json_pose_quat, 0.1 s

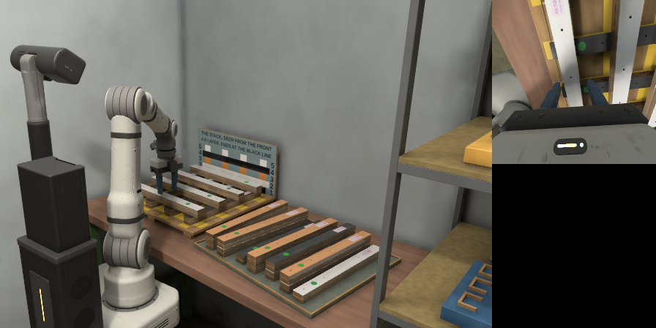R 408 183 112, 0 0 -100, 99 -16 0, 52. Base. Camera -692 -918 694, 79 54 -30, 57 -82 2
{"arm": {"position": [0.408, 0.183, 0.112], "rotation": [0.000, 0.763, 0.647, -0.003], "gripper": 0.052}, "base": [0.000, 0.000, 0.000]}

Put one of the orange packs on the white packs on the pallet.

{"arm": {"position": [0.416, 0.150, 0.123], "rotation": [0.000, 0.814, 0.581, -0.003]}}
